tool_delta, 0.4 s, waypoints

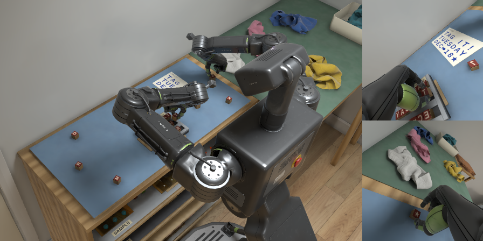R 214 1146 1381, 0 100 0, 85 0 53, 17, tips 15 24 124, 15 69 125, 6 44 74, -10 40 66, -22 39 59. L 45 1122 1088, -1 100 1, 71 2 -70, 6, tips 15 -32 124, 16 -61 125, 6 -45 63, -10 -43 56, -22 -42 51. Base. Camera 1203, 4 73 68, 100 -6 0

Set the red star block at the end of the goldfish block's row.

R500498499500500499499t500499500i500500500m500500500r500500499l500500500 L499500499500500500494t501488496i502513496m500500500r500500500l501501501 B500499500
